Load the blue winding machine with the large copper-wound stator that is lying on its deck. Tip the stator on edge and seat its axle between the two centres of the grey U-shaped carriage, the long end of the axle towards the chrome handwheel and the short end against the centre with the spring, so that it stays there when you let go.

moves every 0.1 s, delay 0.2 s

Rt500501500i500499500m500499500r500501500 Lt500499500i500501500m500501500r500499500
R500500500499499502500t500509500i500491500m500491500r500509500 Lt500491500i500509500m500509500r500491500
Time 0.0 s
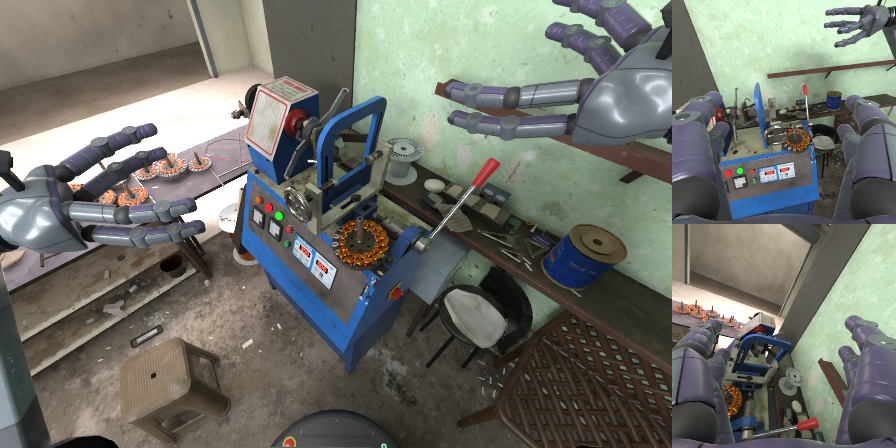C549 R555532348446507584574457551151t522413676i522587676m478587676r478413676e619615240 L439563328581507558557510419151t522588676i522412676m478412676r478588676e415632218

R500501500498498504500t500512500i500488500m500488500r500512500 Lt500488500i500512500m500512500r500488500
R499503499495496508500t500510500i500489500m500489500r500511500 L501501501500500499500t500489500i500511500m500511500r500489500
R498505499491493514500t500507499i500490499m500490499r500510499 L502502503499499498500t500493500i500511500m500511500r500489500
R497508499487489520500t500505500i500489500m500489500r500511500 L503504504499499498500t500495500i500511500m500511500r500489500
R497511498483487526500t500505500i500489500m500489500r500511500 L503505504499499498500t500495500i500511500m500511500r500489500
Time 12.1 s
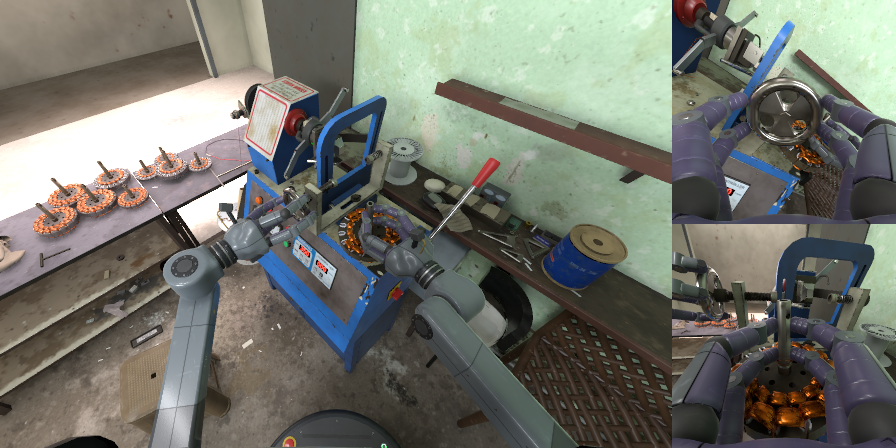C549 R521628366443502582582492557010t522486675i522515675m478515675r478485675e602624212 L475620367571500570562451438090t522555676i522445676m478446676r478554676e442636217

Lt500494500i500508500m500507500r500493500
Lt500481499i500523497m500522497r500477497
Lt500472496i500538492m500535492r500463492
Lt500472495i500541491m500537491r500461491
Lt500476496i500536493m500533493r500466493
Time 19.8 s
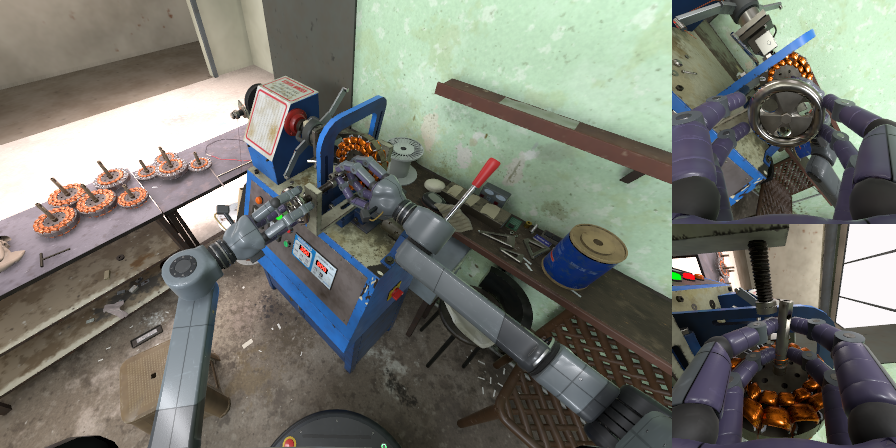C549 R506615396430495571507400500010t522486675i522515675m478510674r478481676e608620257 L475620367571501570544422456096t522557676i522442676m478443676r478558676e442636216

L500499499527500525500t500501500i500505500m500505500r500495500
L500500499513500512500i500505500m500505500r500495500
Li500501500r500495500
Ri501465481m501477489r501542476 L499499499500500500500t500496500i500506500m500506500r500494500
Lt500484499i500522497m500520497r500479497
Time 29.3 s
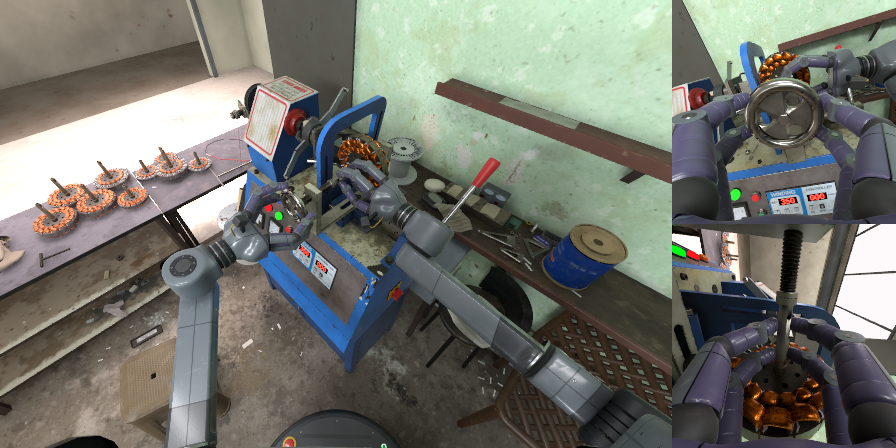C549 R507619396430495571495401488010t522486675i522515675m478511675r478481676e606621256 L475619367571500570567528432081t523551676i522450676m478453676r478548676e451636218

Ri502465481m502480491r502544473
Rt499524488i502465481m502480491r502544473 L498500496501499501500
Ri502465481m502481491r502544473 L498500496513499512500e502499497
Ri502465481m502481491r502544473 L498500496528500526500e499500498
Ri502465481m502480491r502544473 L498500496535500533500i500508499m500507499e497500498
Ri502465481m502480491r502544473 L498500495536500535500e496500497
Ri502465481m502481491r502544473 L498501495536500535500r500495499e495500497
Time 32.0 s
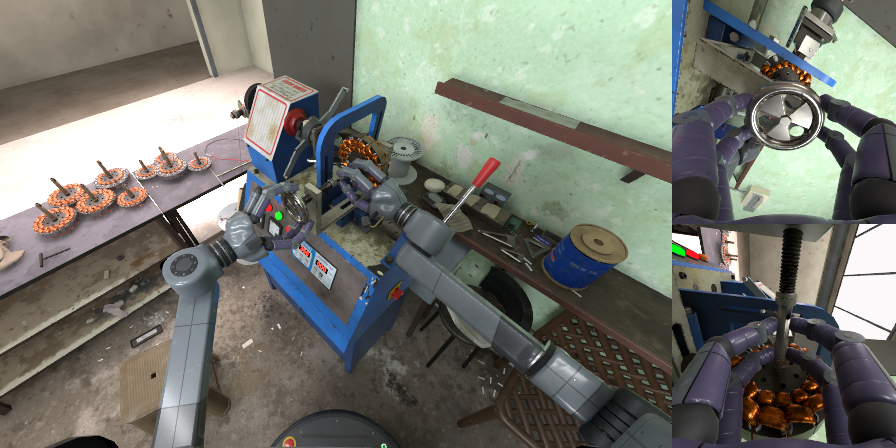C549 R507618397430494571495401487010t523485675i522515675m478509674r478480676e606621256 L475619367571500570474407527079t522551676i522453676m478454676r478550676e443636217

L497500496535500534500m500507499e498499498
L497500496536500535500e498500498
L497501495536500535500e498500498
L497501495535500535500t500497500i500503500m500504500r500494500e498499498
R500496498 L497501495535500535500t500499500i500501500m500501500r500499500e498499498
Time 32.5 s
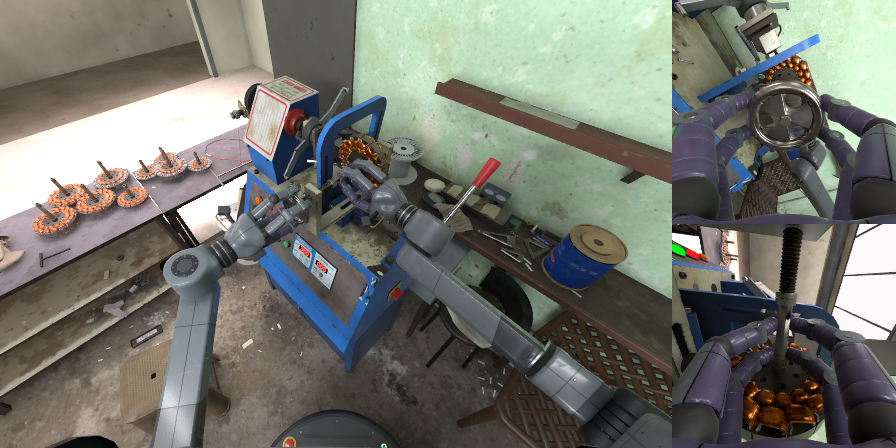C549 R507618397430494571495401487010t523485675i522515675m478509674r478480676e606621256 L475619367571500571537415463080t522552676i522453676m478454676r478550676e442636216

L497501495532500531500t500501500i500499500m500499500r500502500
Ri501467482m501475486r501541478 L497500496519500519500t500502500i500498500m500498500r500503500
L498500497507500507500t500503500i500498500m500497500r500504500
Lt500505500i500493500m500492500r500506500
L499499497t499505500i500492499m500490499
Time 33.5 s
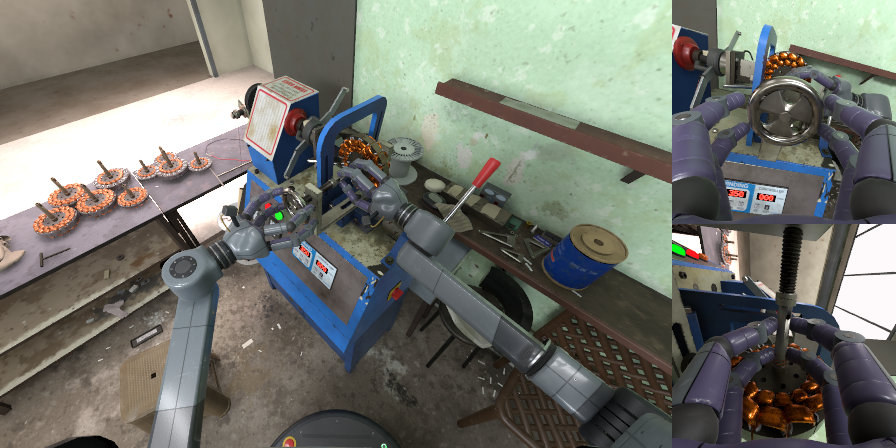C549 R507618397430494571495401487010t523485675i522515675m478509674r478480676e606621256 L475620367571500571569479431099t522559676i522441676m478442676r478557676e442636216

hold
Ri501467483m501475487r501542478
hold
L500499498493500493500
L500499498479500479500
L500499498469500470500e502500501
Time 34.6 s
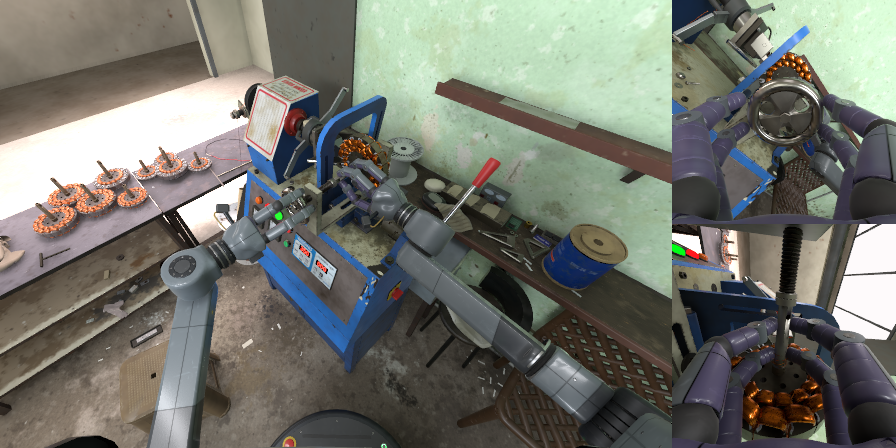C549 R507618397430494571495401487010t523485675i522515675m478509674r478480676e606621256 L475619367571501570540417460096t522558676i522443676m478442676r478557676e441636216

Ri501467483m501476487r501542477 L500499498465500466500
Ri501467483m501476487r501542477 L500499498465500466500e503500500
Ri501467483m501476487r501542477 L500499498465500466500
Ri501467483m501476487r501542477 L500499499465500466500
Ri501467483m501476487r501542477 L500499499465500466500e504500501
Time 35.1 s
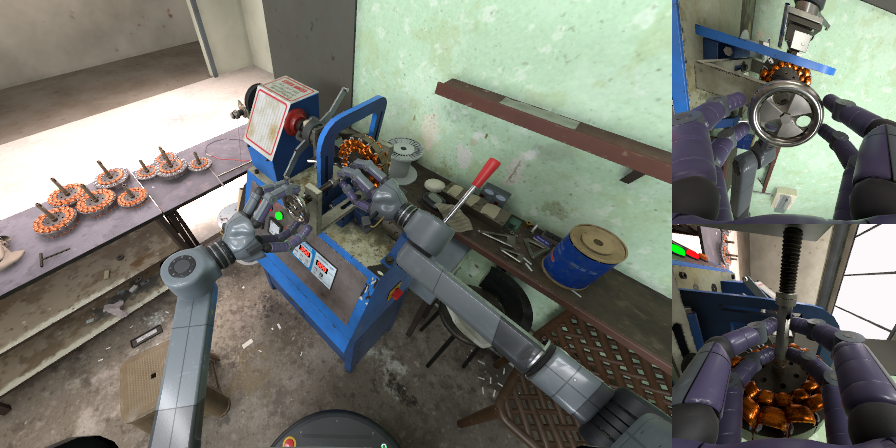C549 R507618397430494571495401487010t522485675i522515675m478509674r478480676e606621256 L475619366572501570477406525096t522558676i522443676m478442676r478557676e443636216

Ri501467483m501476488r501542477 L500498498465500466500
Ri501467483m501476488r501542477 L500498498465500466500
Ri501467482m501476487r501542476 L500499498465500466500e503501501
Ri501467482m501476487r501542476 L500499498465500466500
Ri501467482m502476487r501542476 L500499499465500466500e504500501
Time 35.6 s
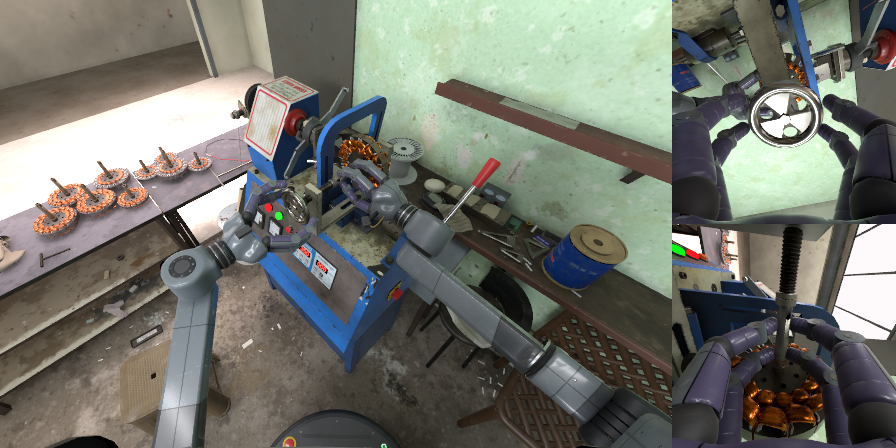C549 R507619397430494571495401487010t522485675i522515675m478509674r478480676e606621256 L475619366572500570433472569096t522558676i522443676m478442676r478557676e444636217

Ri501467483m502476487r501542476 L500499499465500466500
Ri502467483m502476487r501542476 L500499498465500466500e504500501
Ri502467483m502476487r501542476 L500499498465501466500
Ri502467483m502476487r501542476 L500499498465501466500e504500501
Ri502467483m502476488r502542476 L500498499465500466500
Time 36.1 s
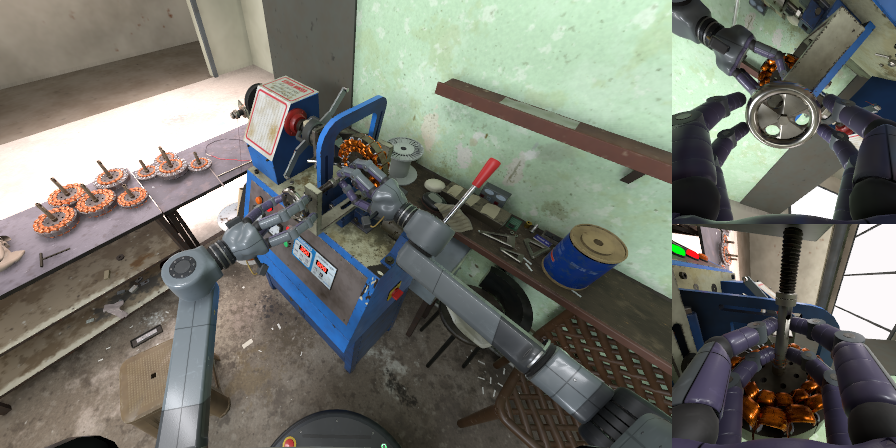C549 R507618397430494571495401487010t522485675i522515675m478509674r478480676e606621256 L475619366571500570445561557096t522558676i522443676m478442676r478557676e446636217

Ri502467483m502476488r502542476 L500498498465500466500
Ri502467483m502476488r502542476 L500499498465500466500e505500501
Ri502467483m502476488r502542476 L500499498465500466500
Ri502467483m502476488r502543476 L500498499465500466500e506499501
Ri502467483m502476488r502543476 L500499498465500466500
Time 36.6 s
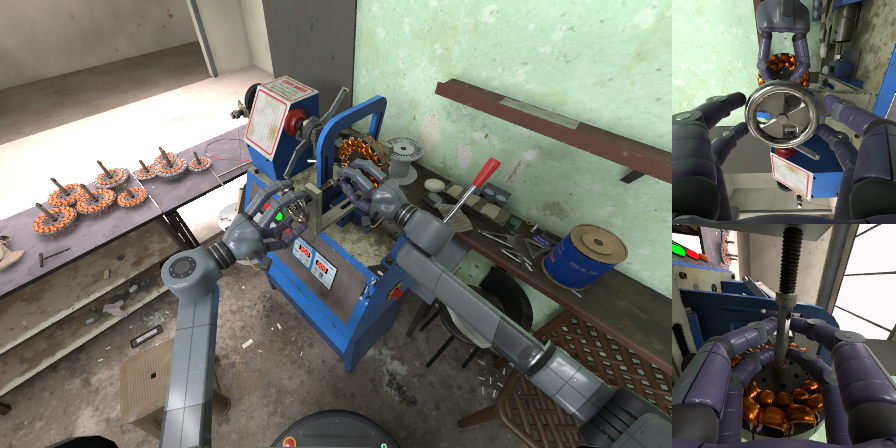C549 R507618397430494571495401487010t522485675i522515675m478509674r478480676e606621256 L475619366571499570502600498096t522558676i522443676m478442676r478557676e449636217

Ri502467483m502476488r502543476 L500499498465500466500t500498500i500503500m500502500r500498500
Ri502467483m502476488r502543476 L500499498465500466500t500495500i500505500m500505500r500496500e506500502
Ri502467483m502476488r502543476 L500498499465500466500i500505500r500495500
Ri502467483m502476488r502543476 L500499499475500475500t500496500i500499500m500505500r500495500
Ri502467483m502477488r502543476 L500499498489500489500t500495500i500498500m500499500r500495500
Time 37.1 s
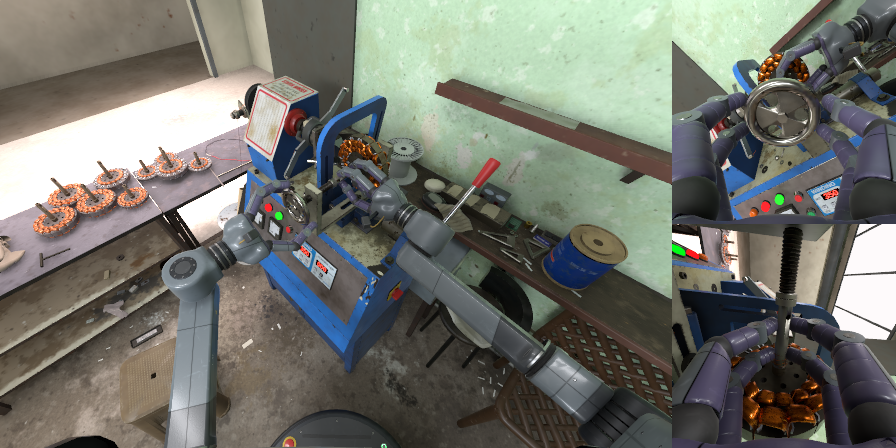C549 R507619397430494571495401487010t522485675i522515675m478510674r478480676e606621256 L475619366571500571558557442092t522555676i522444676m478444676r478556676e451636217

Ri502467483m502477488r502543476 Lm500499500r500496500
Ri502467483m502477488r502543476 Lt500494500i500512500m500510500r500491500
Ri502467483m502477488r502543476 Lt500484498i500528497m500527496r500476496
Ri502467483m502477488r502543476 L499499499510500509500t500474495i500541492m500539491r500463491
Ri502467483m502477488r502543476 L500499498524500523500t500476496i500536493m500535493r500466492e497500500
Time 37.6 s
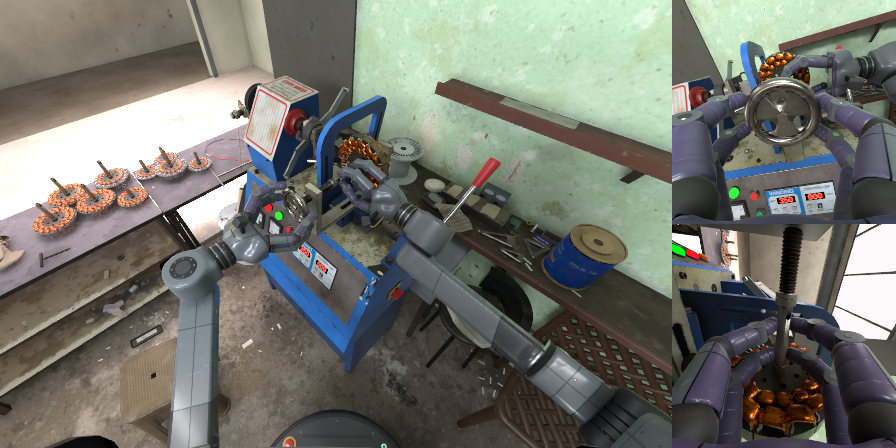C549 R507618397430494571495401487010t522485675i522515675m478510674r478480676e606621256 L475619366571500571568527432086t522551676i522445676m478447676r478549676e452636217

Ri502467483m502477488r502543476 L499499497533500532500t499483497i500526496m500525496r500475495
Ri502467483m502477488r502543475 L499499497536500535500t499488499i500520498m500519498r500482497
Ri502467483m502477488r502543475 L499499497536500535500t499492500i500515499m500514499r500487499e496500499
Ri502467483m502477488r502543475 L500499496536500535500t499494500i500512499m500511499r500490499
Ri502467483m502477488r502543475 L500499496536500535500i500511499m500510499r500491499
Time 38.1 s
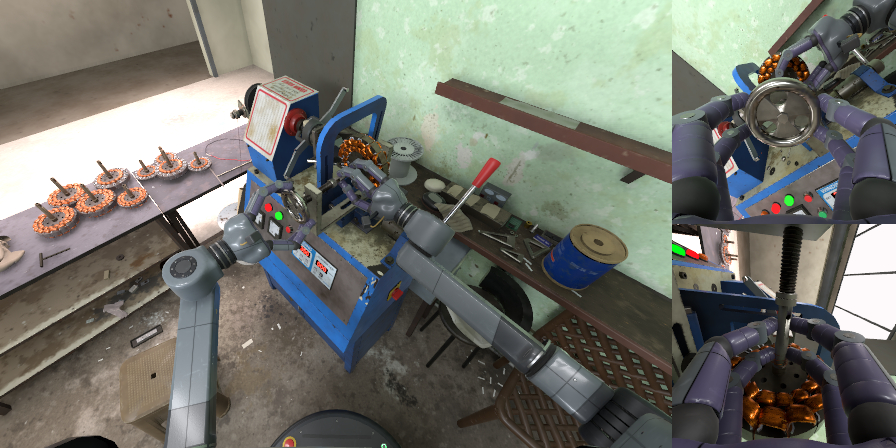C549 R507618397430494571495401487010t522485675i522515675m478510674r478480676e606621256 L475619367571499570545577455082t523549675i522448676m478450676r478547676e450636217

Ri502467483m502477488r502543475 L500499496536500535500t500492499i500512499m500512499r500489499
Ri502467483m502477488r502543475 L500499496536500535500t500491499i500515499m500514499r500487498e498500499
Ri502467483m502477488r502543475 L500500496536500535500e499500499
R501495498i502467483m502477488r502543475 L501500496536500535500e497500498
Ri502467483m502477489r502543475 L501500496536501535500e495500498
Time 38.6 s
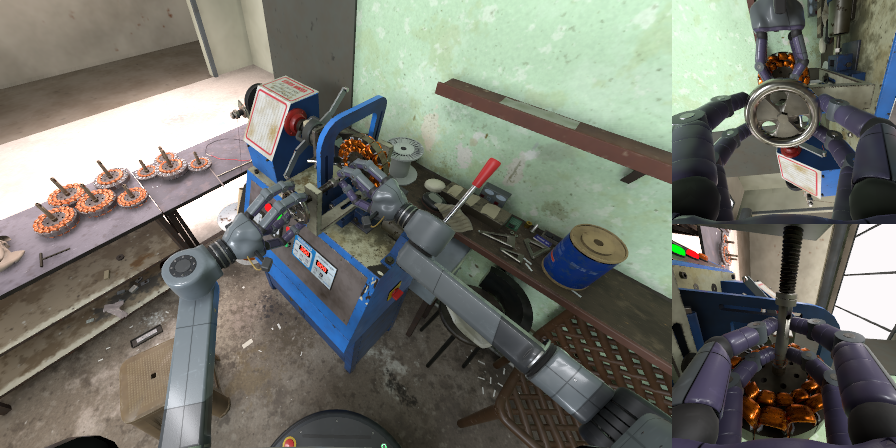C549 R508619397430494571495401487010t522486675i522515675m478510674r478480676e606621256 L475619367571500570483597518083t523550676i522448676m478449676r478548676e448636217

Ri502467483m502477489r502543475 L500500496536501535500e496499498
Ri502467483m502477489r502543475 L500501496536500535500t499492499i500513499m500513499r500488499e497499497
Ri502467483m502477489r502543475 L500501495536500534500e497500497
Ri502467483m502477488r502543475 L500501496536500534500e496500497
Ri502467483m502477488r502543475 L500502496536500535500e496500497
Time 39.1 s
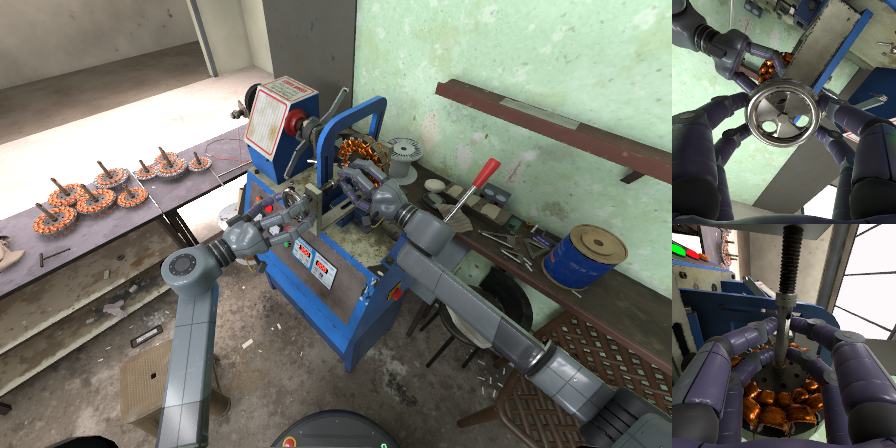C549 R508619397430495571495401488010t522485675i522515675m478510674r478480676e606621256 L475619367572500570435536567083t522550676i522448676m478450676r478548676e446636217

Ri502467483m502477489r502543475 L500502496536500535500t500490499i500514499m500513499r500486498e497500498
Ri502467483m502477489r502543475 L499502497535500535500e497500498
Ri502467483m502477489r502543475 L499502497535500535500t500489499m500513499r500485498
R501495498i502467483m503477489r502543475 L499502497536500535500
Rt498527486i502467484m503477489r502543475 L499502497536500535500e499499498
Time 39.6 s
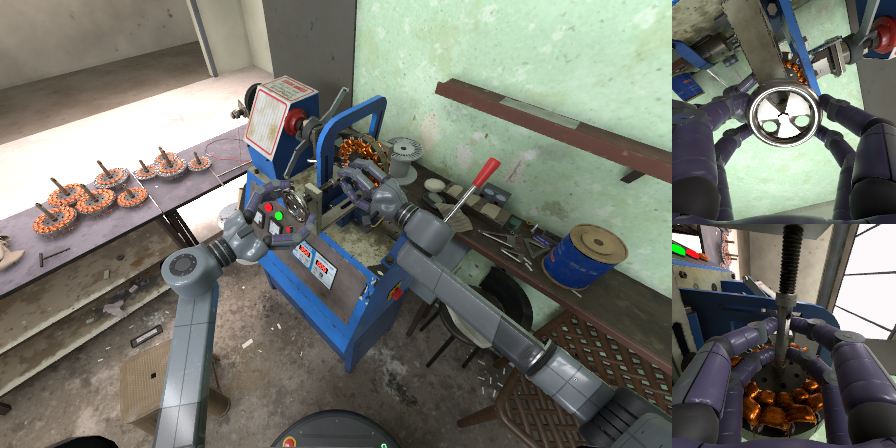C549 R508618397430495571495401488010t522485675i522515675m478510674r478480676e606621256 L475618367572500570441447561083t522550676i522449676m478451676r478549676e444636217

Ri502467484m503477489r502543475 L498502497536500535500
Ri502467483m503477489r502543475 L498501497536500535500t499490499m500512499r500486498
Ri502467483m503477489r502543475 L498501497536500535500
R501495499i502467483m503477488r502543475 L498501498536500534500e500500498
Ri502467483m503477489r502543475 L498501498536500534500
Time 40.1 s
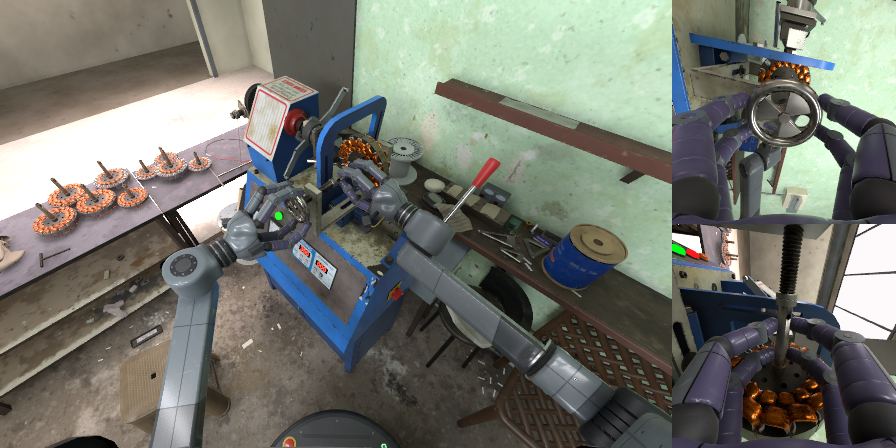C549 R508619397430495571495401488010t522486675i522515675m478510674r478480676e606621256 L475619367571501570496400505083t523550676i522449676m478451676r478549676e442636216

Ri502467483m503477489r502543475 L498500497536500535500
Ri502467483m503477489r502543475 L498500497536500535500t500493500i500510499m500509499r500489499e500500498
Ri502467483m503477489r502543475 L498500497536500534500t500498500i500504500m500503500r500496500
Ri502467483m503477489r502543475 L498500497535500533500t500501500i500499500m500499500r500501500
Ri502467483m503477489r502543475 L498499497524500523500t500502500i500498500m500498500r500502500
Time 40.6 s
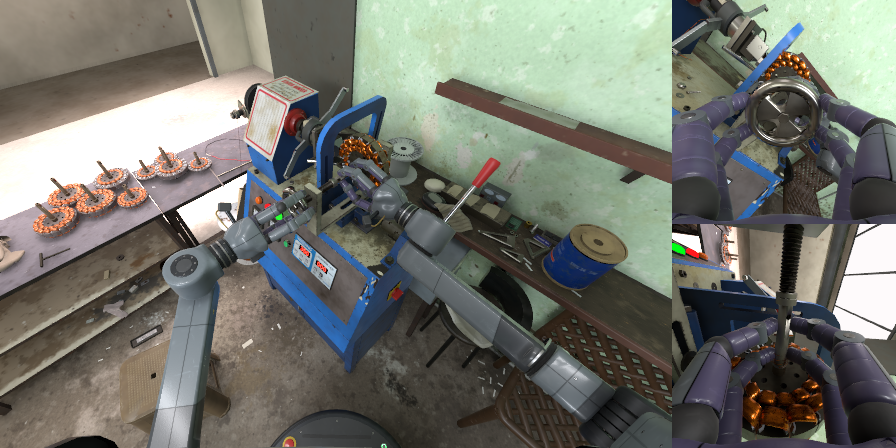C549 R508618397430495571495401487010t522486675i522515675m478510674r478480676e607621256 L476619367571500570554436445083t523551676i522449676m478450676r478549676e442636216

Ri502467483m503477489r502543475 Lt500503500i500497500m500497500r500503500
Ri502467483m503477489r502543475 L499499497502500502500t500504500i500496500m500496500r500504500
Ri502467483m503477489r502543475 Lt499505500i500495500m500494500r500507500
Ri502467483m503477489r502543475 Li500498500
Ri502467483m503477489r502543475 L500499498495500494500t500501500m500498500r500503500
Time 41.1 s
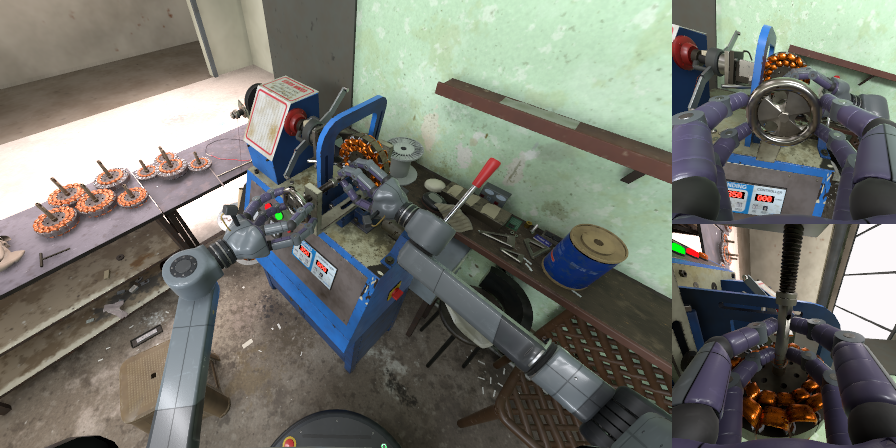C549 R508618397430495571495401487010t522486675i522515675m478510674r478480676e607621256 L475619367571500570569479431091t523555676i522445676m478446676r478553676e441636216

Ri502467483m503477489r502543475 L500499498481500481500e504500500
Ri502467483m503478489r502543475 L500499498469500471500
Ri502467483m503478489r502543475 L500499499465500467500
Ri502467483m503478489r502543475 L500499498465500466500e502500500
Ri502467483m503478489r502543475 L500498498465499466500
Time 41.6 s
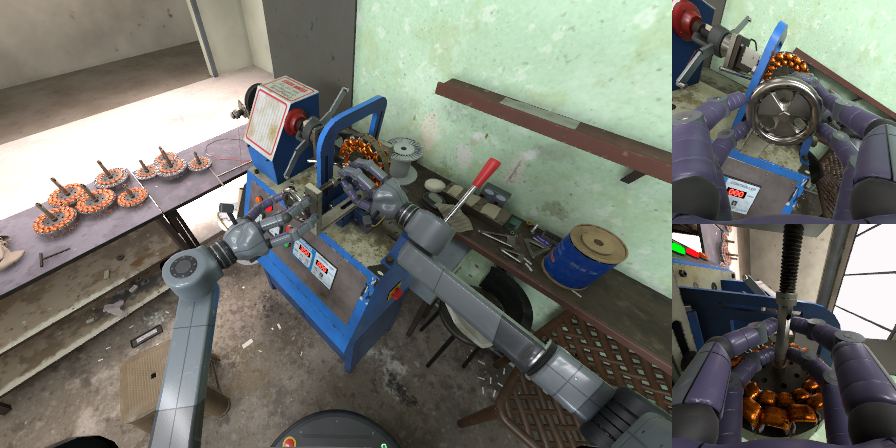C549 R508618397430495571495401487010t522486675i522515675m478510674r478480676e607621256 L475619367571500570559445441096t522558676i522442676m478442676r478558676e441636216

Ri502467483m502478489r502544475 L500498498465500466500
Ri502467483m502478489r502544474 L500499498465500466500e502500501
Ri502467483m502478489r502544474 L500499498465500466500
Ri502467483m502478489r502544474 L500498498465500466500
Rt500525487i500465481m500471482r500540480 L500498498465500466500e503500501
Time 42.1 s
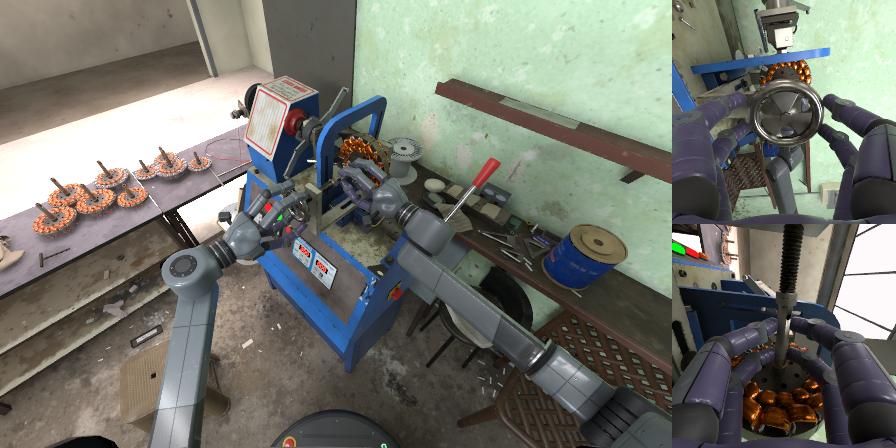C549 R508619397430495571495401487010t522486675i522515675m478510674r478480676e607621256 L475620367571501570504400497096t522558676i522442676m478442676r478558676e442636216

L500499498465500466500
L500499498465500466500
Ri500467482m500473484r500541479 L500499498465500466500e503501501
L500498498465500466500
L500498498465500466500
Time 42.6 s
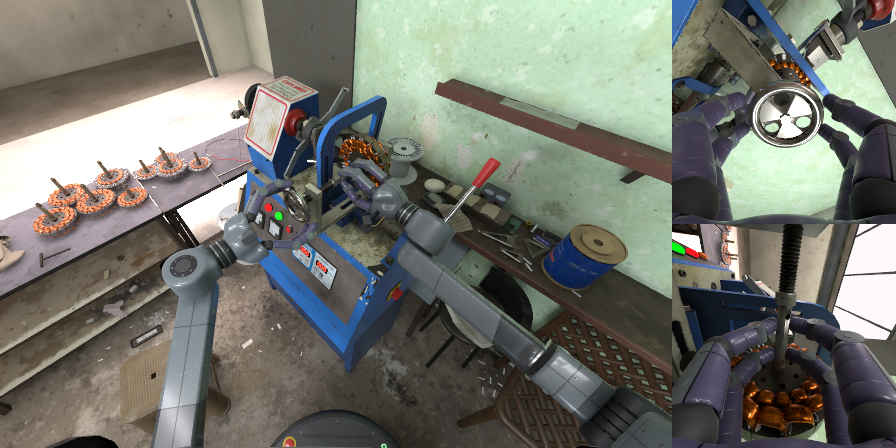C549 R508618397430494571495401487010t522485676i522514675m478509674r478479676e607621256 L475620367572500570446437556096t522558676i522442676m478442676r478558676e443636217

L500499498465500466500e504499501
L500499498465500466500
L500499499465500466500e504500502
L500499499465500466500
L500499498465500466500e504500501
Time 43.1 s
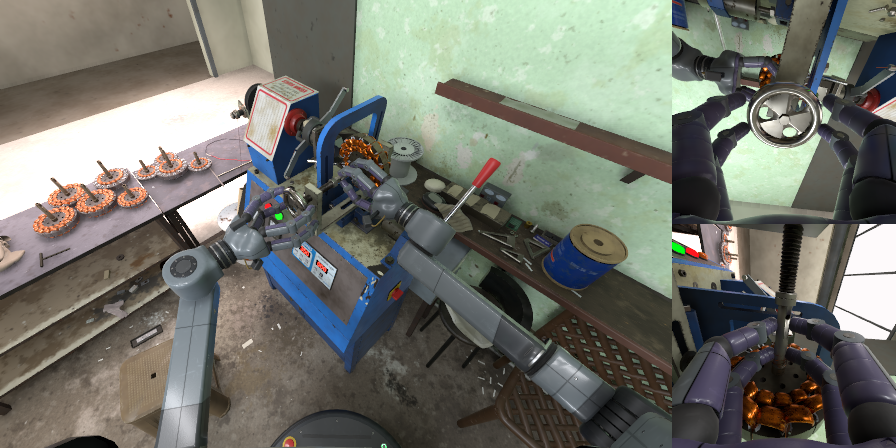C549 R508618397430494571495401487010t522485676i522514675m478509674r478479676e607621256 L475619367572500570433526569096t522558676i522442676m478442676r478558676e445636217

L500498498465501466500
L500498498465500466500e505500501
L499499498465500466500
L500499498465500466500
L500498498465500466500e506499501
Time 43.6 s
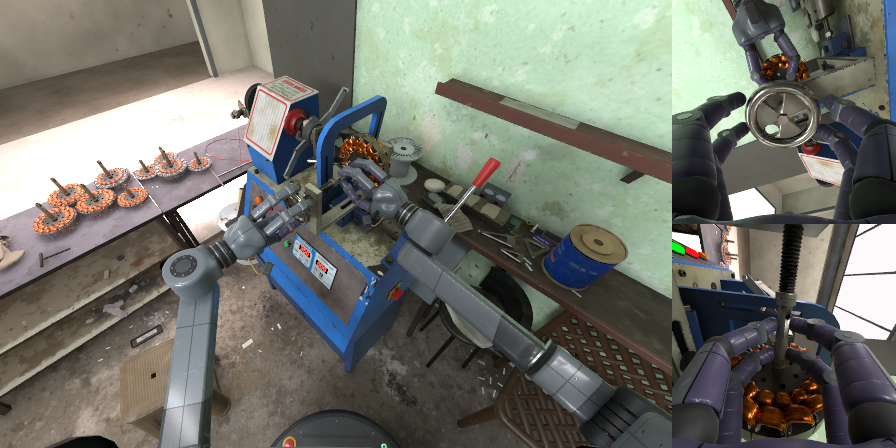C549 R508618397430494571495401487010t522485675i522514675m478509674r478479676e607621256 L475619367571500570475593526096t522558676i522442676m478442676r478558676e448636217

L500498498465500466500
L500499498465500466500
L500499498465500466500t500498500i500501500m500501500r500499500
L500498498466500466500t500494500i500509500m500505500r500491500e508500502
Rm501474485r501541478 L500498499466500466500i500504500
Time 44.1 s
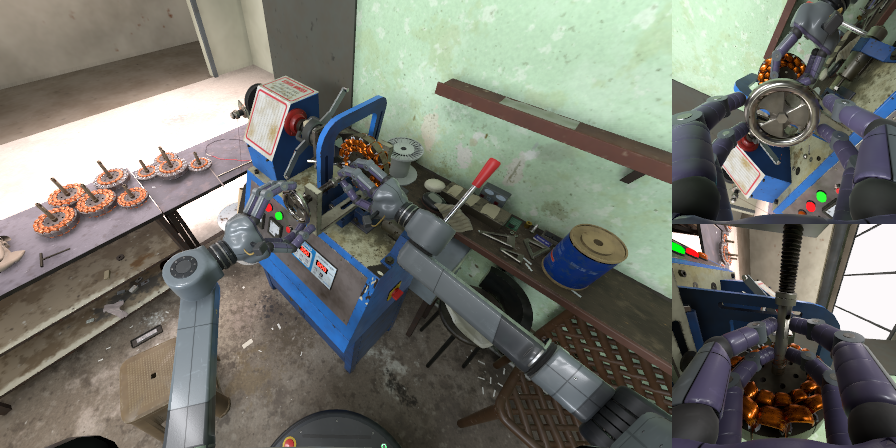C549 R508618397430494571495401487010t522485676i522514675m478509674r478479676e607621256 L475620367571500570538584461096t522558676i522442676m478442676r478558676e450636217

L500499499473500474500i500499500m500505500r500496500
L500500498487500488500t499500500i500500499m500501500
L500499498497500497500t500490499i500517498m500514499r500486498
Lt500479497i500532495m500529495r500470494
Lt500471495i500542491m500539491r500460490
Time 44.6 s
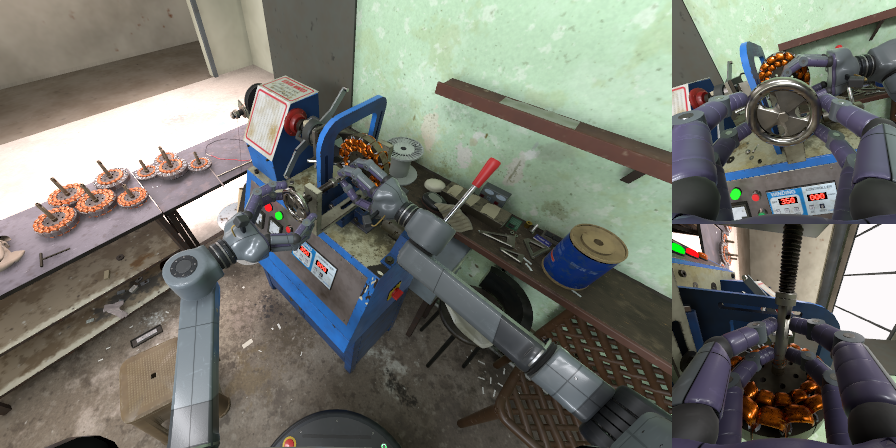C549 R508618397430494571495401487010t522485676i522514675m478509674r478479676e607621256 L475619367571500571568527432089t522553676i522445676m478447676r478551676e452636218

L499499497509500508500t500477497i500535494m500532494r500467493
L499499497523500522500t500482498i500529496m500526496r500473495e498500499
L499498497533500532500t499488499i500522498m500519498r500481498
L499498497536500534500t499490499i500519499m500515499r500485498
L500499496536500534500t499491500i500517499m500513499r500486499
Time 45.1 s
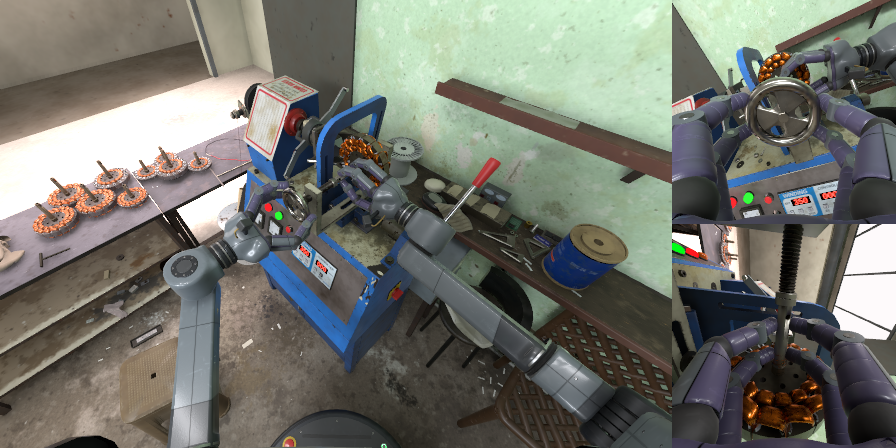C549 R508618397430494571495401487010t522485675i522514675m478509674r478479676e607621256 L475619367571500570562547437082t523549675i522448675m478450675r478547676e452636218

L500499496536500535500t500492500i500516499m500513499r500487499e497499498
L500499496536500535500e497499499
L500499496536500535500t500491499i500518498m500515498r500486498e496500498
Ri501467483m501475486r501542478 L501499496536500535500t499489499i500520498m500517498r500484498e495500498
L501500496536500535500e496500498
